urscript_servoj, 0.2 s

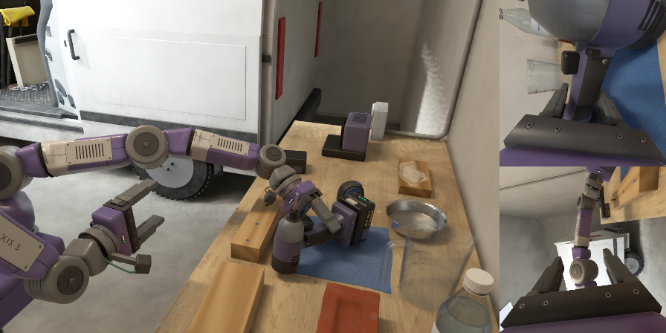R joints -19 41 -3 119 -71 -67 -74, 423 164 196, 15 99 4, 3 4 -100, 74. L joints 31 69 19 30 25 47 11, 746 363 63, 75 -43 -50, -45 21 -87, 53. Torso joints 195. Camera 807 -392 607, -28 85 -45, 95 32 1
servoj([-0.3379, 0.7114, -0.0567, 2.0728, -1.2462, -1.1646, -1.2839]) # right
rq_move(55) # right
servoj([0.5446, 1.2009, 0.3295, 0.5203, 0.4411, 0.8222, 0.1892]) # left
rq_move(110) # left
set_torso([0.195])

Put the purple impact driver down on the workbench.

servoj([-0.3375, 0.7085, -0.0566, 2.0784, -1.2454, -1.1666, -1.2882]) # right
servoj([0.5588, 1.2006, 0.3431, 0.5467, 0.4536, 0.8024, 0.1641]) # left
rq_move(137) # left
